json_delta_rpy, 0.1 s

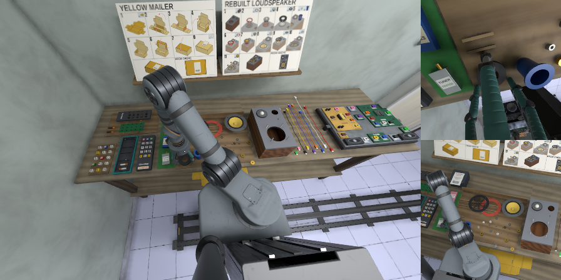R 368 280 840, -1 -1 -100, 50 -87 0, 90. Base. Camera 8 162 1613, 52 -5 -85, -10 -100 0

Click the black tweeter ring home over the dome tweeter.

{"arm": {"grip": 0.53}}
